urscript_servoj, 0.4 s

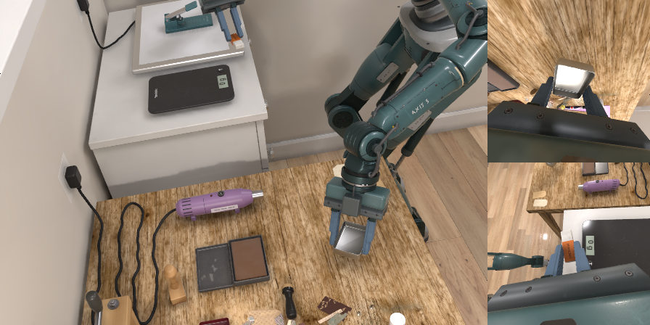R joints 84 -2 -72 55 -75 73 -50, 516 165 986, -14 64 -75, 97 22 1, 21. L joints 16 88 -37 69 79 -52 44, 373 728 804, 21 33 -92, -84 54 0, 54. Torso joints 342. Camera 558 1373 1628, -1 -75 -66, -98 12 -12
servoj([1.4707, -0.0391, -1.2651, 0.9533, -1.3022, 1.2778, -0.8753]) # right
rq_move(207) # right
servoj([0.2806, 1.5280, -0.6402, 1.1960, 1.3763, -0.9091, 0.7684]) # left
rq_move(130) # left
set_torso([0.342])

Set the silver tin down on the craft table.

rq_move(255) # right
servoj([0.3166, 1.6898, -0.6062, 1.4593, 1.5528, -0.9258, 0.4339]) # left
rq_move(153) # left
